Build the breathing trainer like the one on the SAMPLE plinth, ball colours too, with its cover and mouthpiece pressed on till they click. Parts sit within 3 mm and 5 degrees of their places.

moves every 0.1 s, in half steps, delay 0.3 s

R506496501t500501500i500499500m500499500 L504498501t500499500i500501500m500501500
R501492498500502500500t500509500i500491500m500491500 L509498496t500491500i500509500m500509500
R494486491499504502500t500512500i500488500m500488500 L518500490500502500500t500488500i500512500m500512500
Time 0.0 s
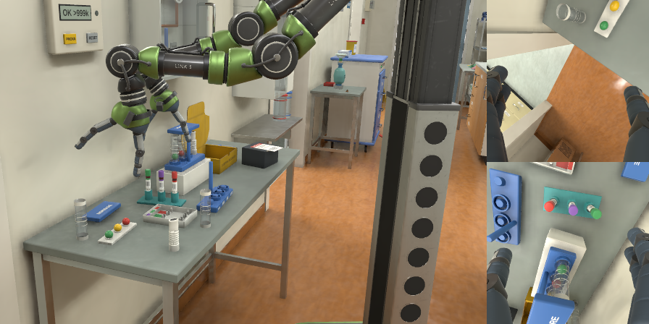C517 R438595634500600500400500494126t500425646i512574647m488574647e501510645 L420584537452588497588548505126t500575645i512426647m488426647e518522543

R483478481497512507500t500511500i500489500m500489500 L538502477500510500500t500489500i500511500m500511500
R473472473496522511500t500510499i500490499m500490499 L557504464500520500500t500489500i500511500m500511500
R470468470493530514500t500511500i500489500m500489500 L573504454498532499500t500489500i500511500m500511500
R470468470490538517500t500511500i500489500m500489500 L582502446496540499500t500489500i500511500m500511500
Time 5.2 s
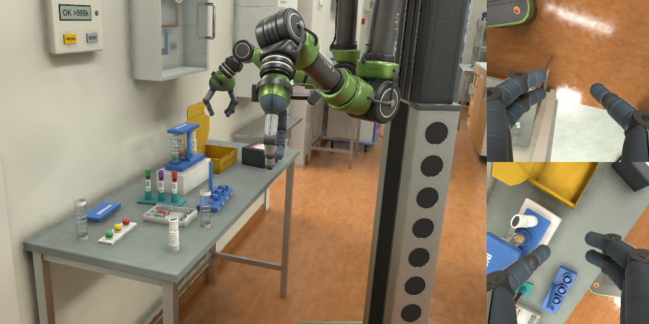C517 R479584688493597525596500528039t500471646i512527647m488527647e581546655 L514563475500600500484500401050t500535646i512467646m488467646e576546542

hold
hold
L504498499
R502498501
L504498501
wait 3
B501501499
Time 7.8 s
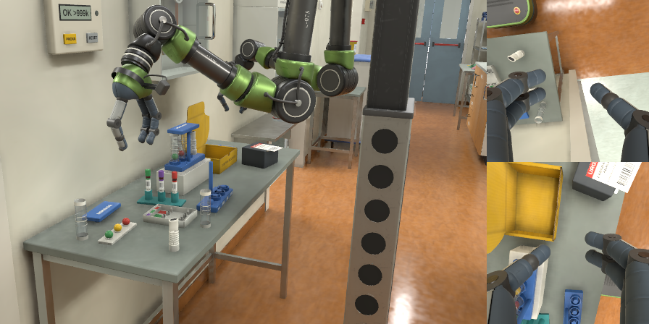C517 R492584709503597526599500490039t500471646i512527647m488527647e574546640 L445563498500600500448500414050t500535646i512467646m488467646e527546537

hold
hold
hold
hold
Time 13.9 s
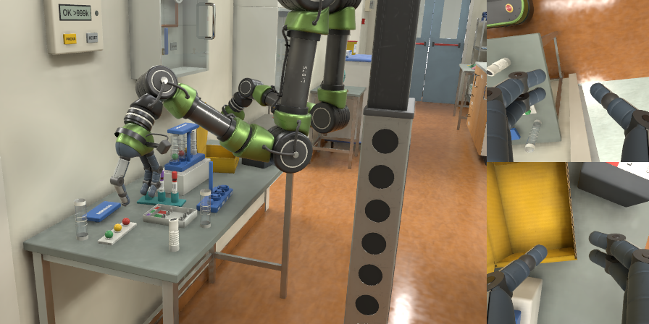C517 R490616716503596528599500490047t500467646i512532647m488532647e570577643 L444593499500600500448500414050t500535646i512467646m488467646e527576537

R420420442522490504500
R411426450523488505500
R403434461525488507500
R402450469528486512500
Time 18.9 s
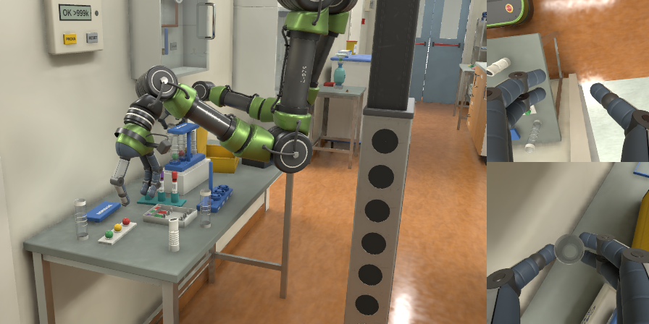C517 R431603713467574558594518530024t500480645i512521647m488521647e544573654 L444593499500600500448500414050t500535646i512467646m488467646e527576537

R582414454525512504500
R585414461520510498500
R588414465511504492500
R591420462504498485500
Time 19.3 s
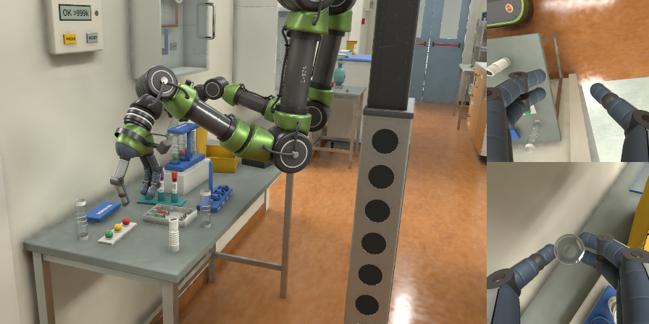C517 R439590702459561568591522535024t500480645i512521647m488521647e558576647 L444593498500600500448500414050t500535646i512467646m488467646e527576537

R596428456499490481500
R599454449497488478500
R602488443497486475500
R597522436498486477500
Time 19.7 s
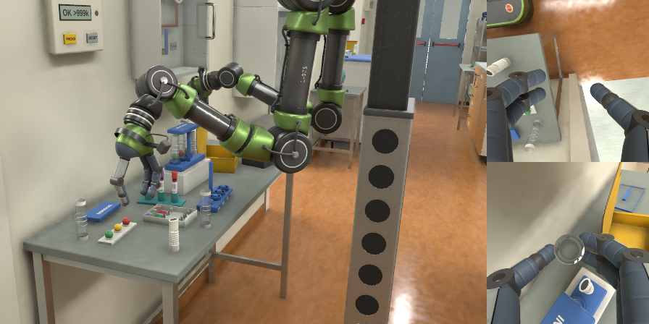C517 R453576695463559572593516534024t500480645i512521647m488521647e568577644 L444593499500600500448500414050t500535646i512467646m488467646e527576537

R591548435498486480500
R583564431497488482500
R578570430494488485500
R572572425492486486500
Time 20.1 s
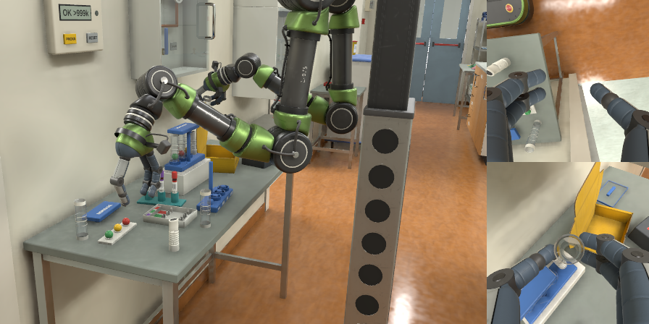C517 R469574686465564569591505542024t500480645i512521647m488521647e580576642 L444593498500600500448500414050t500535646i512467646m488467646e527576537

R567568418491484487500
R561564410488482486500
R554560403485480489500
R540556398482478488500
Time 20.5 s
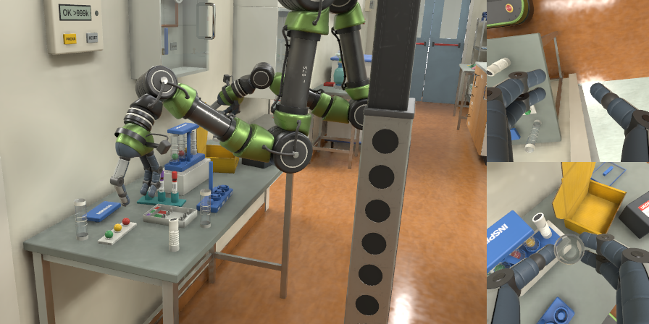C517 R481586674466569564588498548024t500480645i512521647m488521647e596572642 L444593499500600500448500414050t500534646i512467646m488467646e527576537

R524552392483474490500
R504550392484470492500
R484550391485468493500
R472552402487470495500
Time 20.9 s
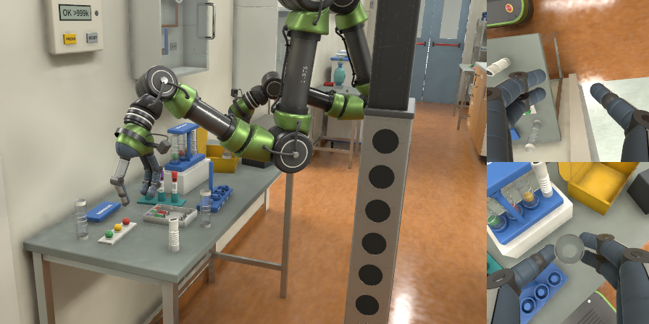C517 R489596658464576555581497558024t500480645i512521647m488521647e607568648 L444593499500600500448500414050t500534646i512467646m488467646e527576537

R466556421489476498500
R472556446493484500500
R484548470496490501500
R494532487
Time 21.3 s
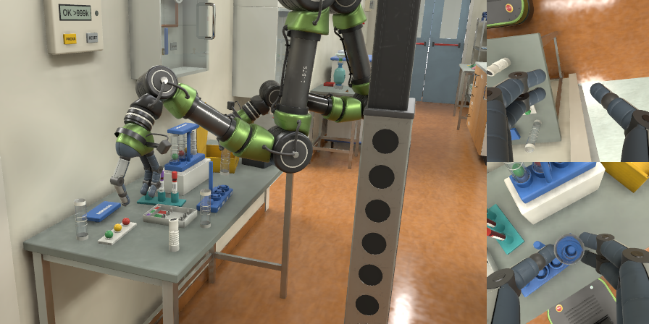C517 R487604641459581543571498571024t500480645i512521647m488521647e605569654 L444593499500600500448500414050t500535646i512467646m488467646e527576537

R499518496
hold
hold
hold
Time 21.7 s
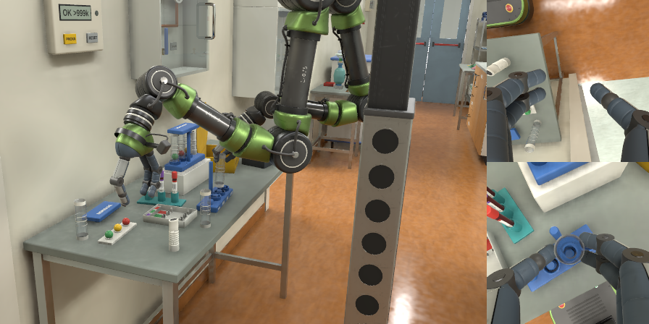C517 R483612635457582538566500575024t500480645i512521647m488521647e601570655 L444593499500600500448500414050t500534646i512467646m488467646e527576537

R503498500
R503500500499500498500
R499504498498500494500
R495510496496500488500
R495514496
R496514498
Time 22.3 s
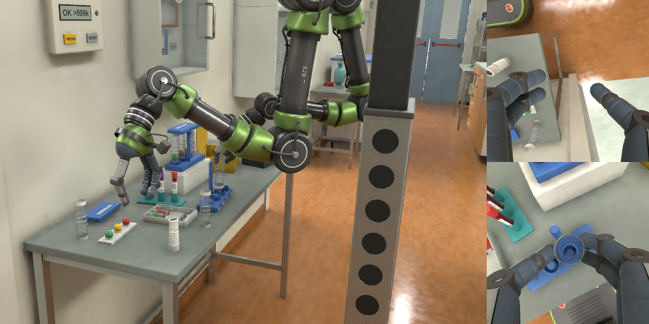C517 R483612635457582538566500575024t500480645i512521647m488521647e601570655 L444593498500600500448500414050t500535646i512467646m488467646e527576537

R500516500
R502518499
R503520500
R503518500
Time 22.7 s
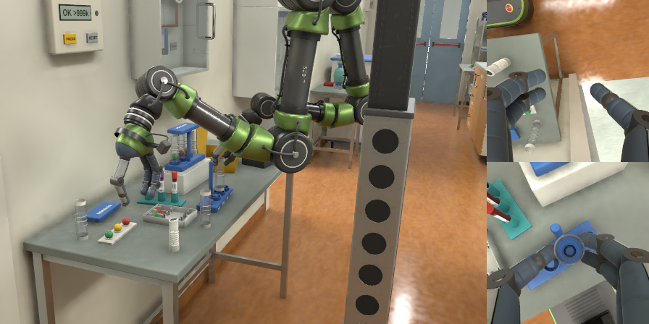C517 R483614635461585537566498575024t500480645i512521647m488521647e598571653 L444593498500600500448500414050t500535646i512467646m488467646e527576537

R503512500
hold
hold
Rt500507498i500492497m500492497
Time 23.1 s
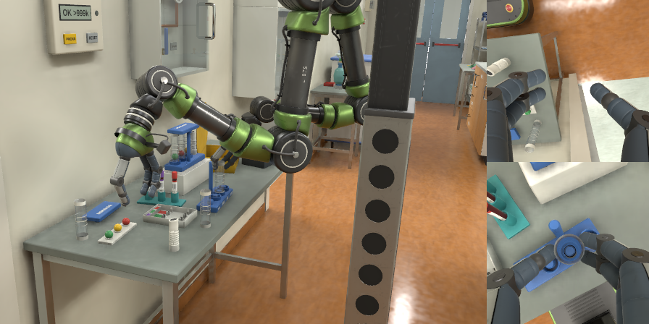C517 R483618635461585537566498575024t500480645i512521647m488521647e598571653 L444593499500600500448500414050t500535646i512467646m488467646e527576537

hold
hold
Rt500504499i500496499m500497499
Rt500501500i500501500m500501500
Rt500499500i500502500m500502500
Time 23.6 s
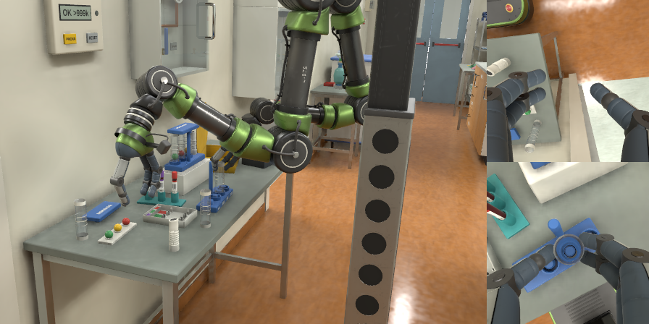C517 R483618635461585537566498575023t500479645i512520646m488520646e598571653 L444593498500600500448500414050t500535646i512467646m488467646e527576537

Rt500497500i500503500m500503500
Rt500496500i500504500m500504500
Rt500491500i500508500m500508500
Rt500488500i500512500m500512500
hold
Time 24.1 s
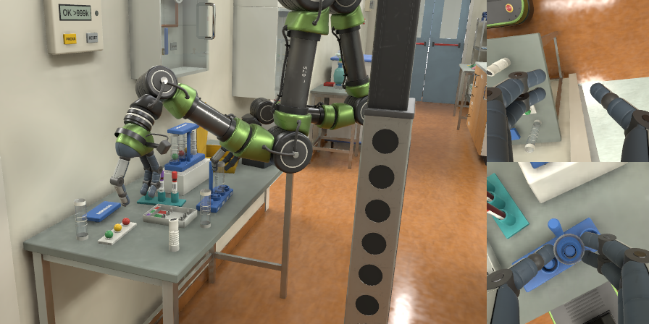C517 R483618635461585537566498575028t500477645i512523646m488523646e598571653 L444593498500600500448500414050t500535646i512467646m488467646e527576537

Ri500506500
Rt500497500
hold
hold
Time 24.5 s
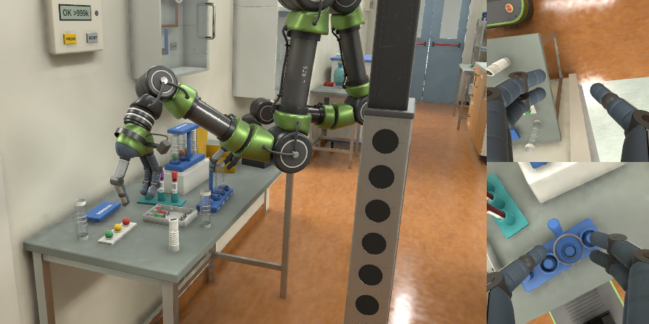C517 R483618635461585537566498575050t500466645i512534646m488533646e598571653 L444593499500600500448500414050t500535646i512467646m488467646e527576537

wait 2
R502492499
R502480499
R500462497
R500442493
R495440472498498497500
R486456439493496493500
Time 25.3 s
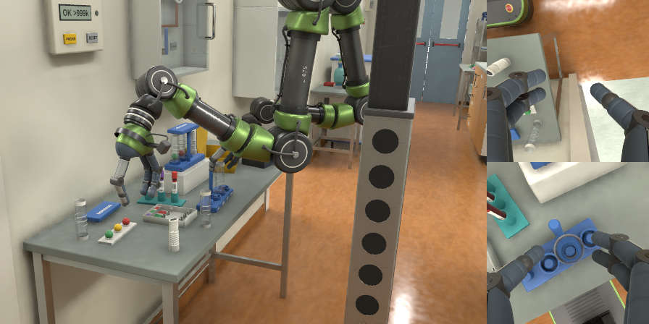C517 R483617635461585537566498575053t500464645i512534646m488535646e598571653 L444593499500600500448500414050t500534646i512467646m488467646e527576537

R476480407488492486500
R470500382484490482500
R463510369482488478500
R462512363481486477500
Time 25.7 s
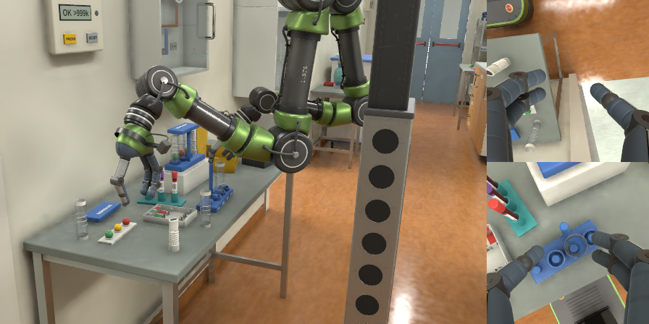C517 R482609631462586535565498576053t500464645i512534646m488535646e595572653 L444593499500600500448500414050t500534646i512467646m488467646e527576537

R460512361481486477500
R460508361481486477500
R459508362481486477500
R458508361481486477500
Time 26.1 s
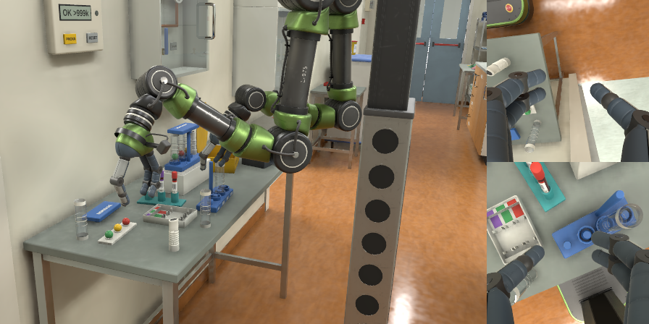C517 R476610611470592525561498580053t500464645i512534646m488535646e579576649 L444593499500600500448500414050t500535646i512467646m488467646e527576537

R457510364483488476500
R459514362483488476500
R460518364483488476500
R462524363483488476500
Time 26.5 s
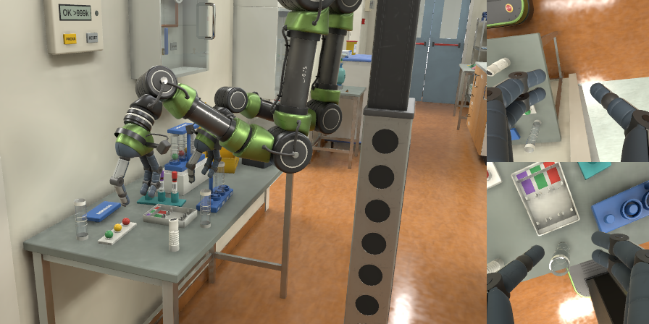C517 R469612588481597514554498584053t500464645i512534646m488535646e561576639 L444593498500600500448500414050t500535646i512467646m488467646e527576537

R463528369486490480500
R469532377489492488500
R477530399494496495500
R484524426
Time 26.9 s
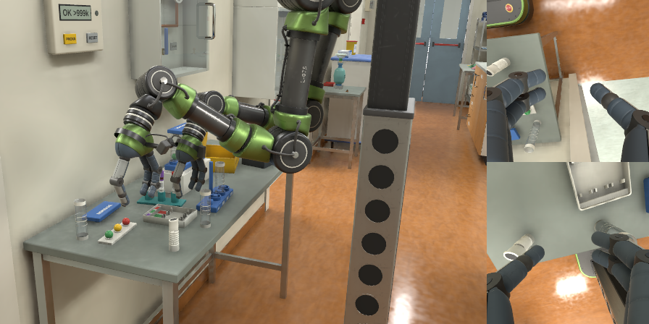C517 R462615565495600505548499588053t500464645i512534646m488535646e544572627 L444593498500600500448500414050t500535646i512467646m488467646e527576537

R492516454 L504498502
R497508478
hold
hold
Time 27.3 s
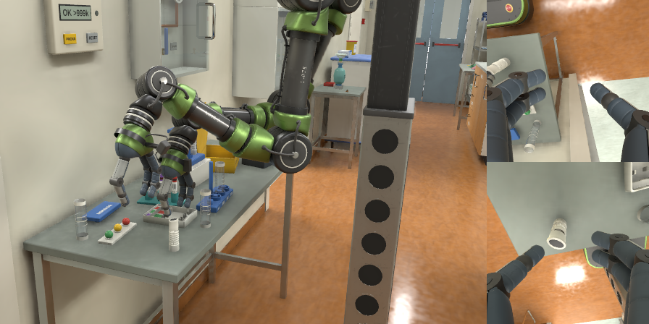C517 R458620547501600501545499589053t500464645i512534646m488535646e534565616 L444593498500600500448500414050t500535646i512467646m488467646e527576537

hold
hold
R501512502t500505500i500495500m500496500
R501528502
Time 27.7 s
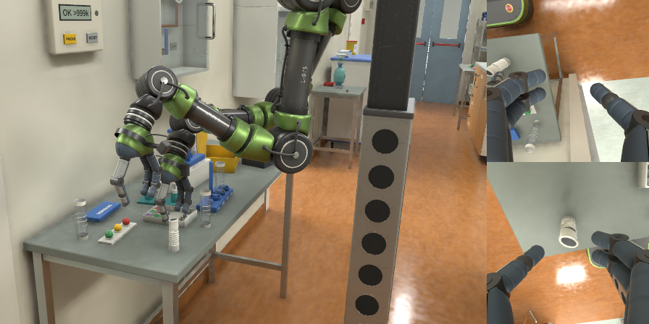C517 R457622544500600500545500589053t500464645i512534646m488535646e532564614 L444593498500600500448500414050t500535646i512467646m488467646e527576537

R501546502t500505500m500496500
R501556502t500505500i500495500m500496500
R501558502t500505500i500495500m500496500
R501552502t500505500i500495500m500496500
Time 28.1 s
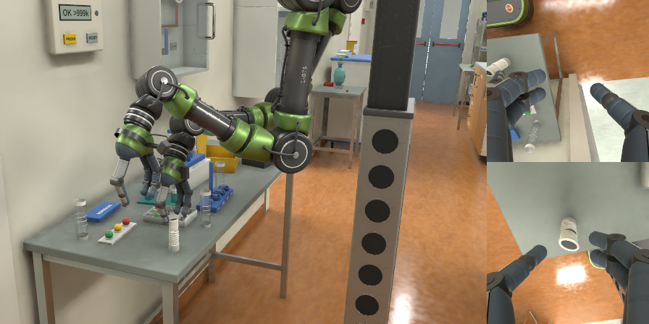C517 R457624544500600500545500589047t500468645i512531646m488532646e532564614 L444593498500600500448500414050t500535646i512467646m488467646e527576537

R503540500t500505500i500495500m500496500
R503526500t500505500i500495500m500496500
R503512500498498501500t500505500i500495500m500496500
Rt500505500i500495500m500496500
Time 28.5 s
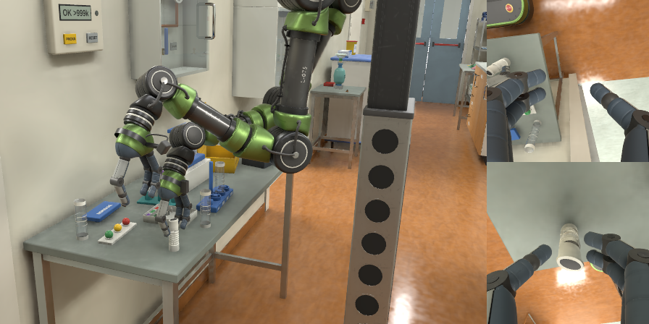C517 R457633544500600500545500589036t500473645i512526646m488528646e531563613 L444593498500600500448500414050t500535646i512467646m488467646e527576537

Rt500505500i500495500m500496500
Rt500504500i500495500m500496500
Rt500504500i500495500m500496500
Rt500499500i500501500m500496500
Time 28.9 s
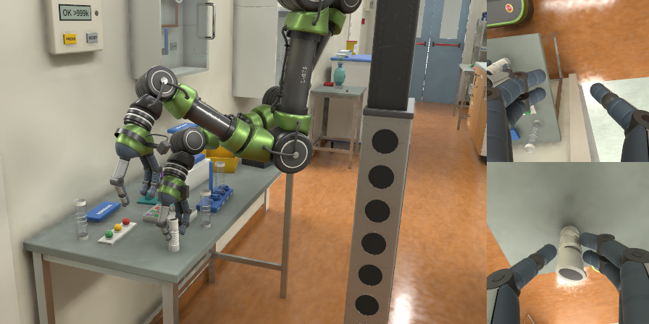C517 R457636544500600500544500590026t500479645i512520646m488524646e531563613 L444593498500600500448500414050t500535646i512467646m488467646e527576537

R503492500t500499500i500501500m500496501
R504482502m500496501
R503468518500498500500m500496500
R504458547500494500500m500494500
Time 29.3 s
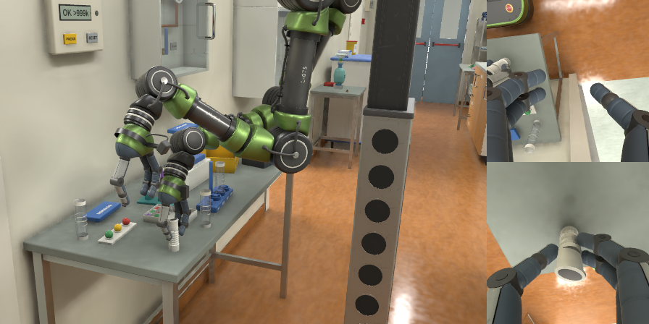C517 R457636544500600500544500590021t500481646i512518647m488519646e531563613 L444593498500600500448500414050t500535646i512467646m488467646e527576537

R505456580502484499500t500504499i500497499m500496499
R506458609502474499500t500512496i500491497m500492497
R508464629504464499500t500519492i500486495m500487494
R508468639504460499500t500522490i500484494m500483493
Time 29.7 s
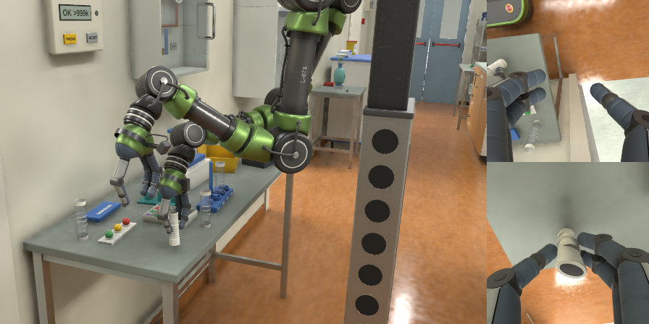C517 R457631548500600500543500590020t500480646i512519647m488516647e532564615 L444594498500600500448500414050t500535646i512467646m488467646e527576537

R511466640504458499500t500523489i500482493m500481492
R517464638504458499500t500524487i500480491m500479490
R527462635504456499500t500525487i500479491m500478490
R542464632504456499500m500478489
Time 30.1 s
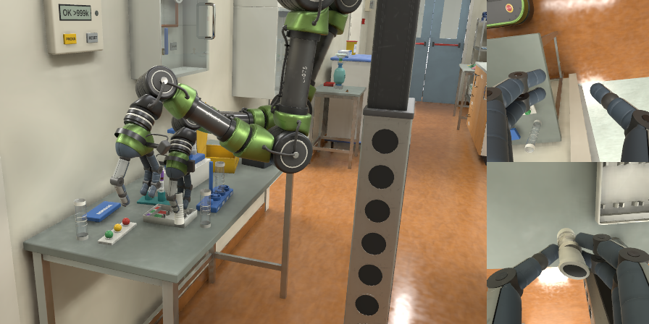C517 R458625568500600501525499597015t500483644i512517646m488515647e537569625 L444593499500600500448500414050t500535646i512467646m488467646e527576537

R557470629504456499500
R572478626506458498500
R575494616506460498500
R570516602504466499500
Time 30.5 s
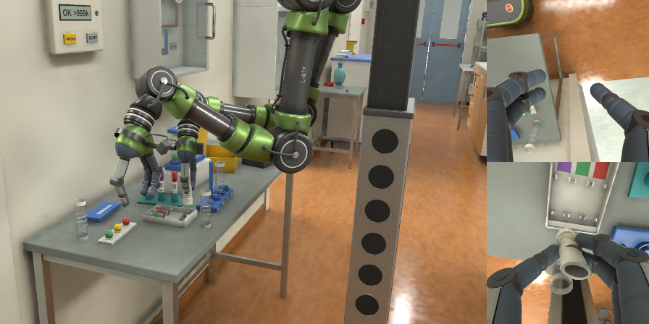C517 R462620590499600503501497600015t500484644i512517646m488515646e543572634 L444593498500600500448500414050t500535646i512467646m488467646e527576537

R554532579504474499500
R536538551
R519532526t500522490i500480492m500479491
Rt500516493i500485494m500484493
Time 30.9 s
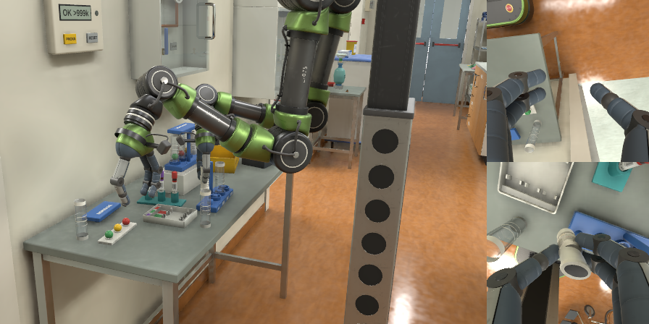C517 R473619608498600505480495598015t500484644i512517646m488515646e553575640 L444593498500600500448500414050t500535646i512467646m488467646e527576537

hold
R503502500
hold
R503500500
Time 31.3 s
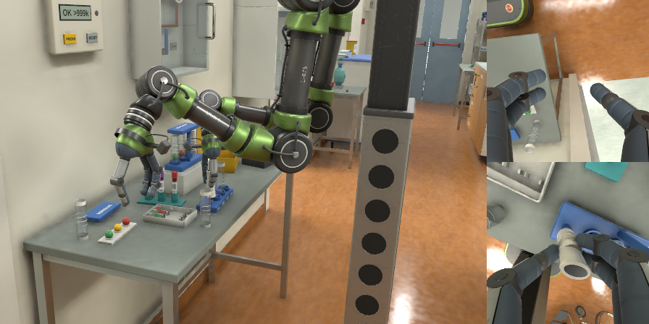C517 R476624613498600506475494597015t500484644i512517646m488515646e557576642 L444593498500600500448500414050t500535646i512467646m488467646e527576537

hold
R503502500502498506500
R503504500504496512500
R504506499505496514500
R504508499504498512500
R504512499503498508500
